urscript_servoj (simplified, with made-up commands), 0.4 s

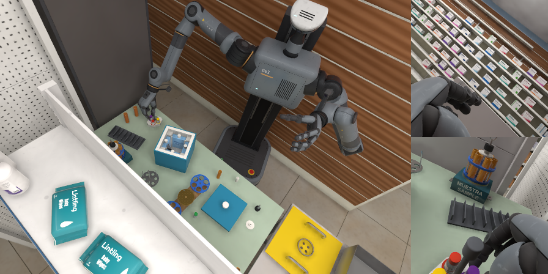R joints 92 129 -148 110 1 2 106, 371 -550 52, 9 20 -98, 92 -39 1, 2, tips 18 35 124, 25 61 125, 6 45 66, -13 42 59. L joints 19 47 9 143 -142 52 -71, 485 81 480, 49 -87 -1, -85 -48 -21, 96, tips 17 13 122, 29 -106 123, 6 -107 125, -18 -107 121. Torso joints 545. Camera 1035 -56 1049, -56 -14 -82, -40 91 12
right: servoj([1.6092, 2.2579, -2.5804, 1.9186, 0.0252, 0.0317, 1.8497])
right: rq_move(250)
right: set_thumb([0.018, 0.035, 0.124])
right: set_index([0.025, 0.061, 0.125])
right: set_middle([0.006, 0.045, 0.066])
right: set_ring([-0.013, 0.042, 0.059])
left: servoj([0.3262, 0.8206, 0.1589, 2.4920, -2.4750, 0.9071, -1.2451])
left: rq_move(0)
left: set_thumb([0.017, 0.013, 0.122])
left: set_index([0.029, -0.106, 0.123])
left: set_middle([0.006, -0.107, 0.125])
left: set_ring([-0.018, -0.107, 0.121])
set_torso([0.545])

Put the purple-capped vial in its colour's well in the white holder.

right: servoj([1.5995, 2.2614, -2.5691, 1.9355, 0.0999, 0.0205, 1.7753])
right: rq_move(255)
right: set_thumb([0.019, 0.041, 0.122])
right: set_index([0.025, 0.055, 0.123])
left: servoj([0.3303, 0.8213, 0.1582, 2.4906, -2.4745, 0.9094, -1.2441])
set_torso([0.538])
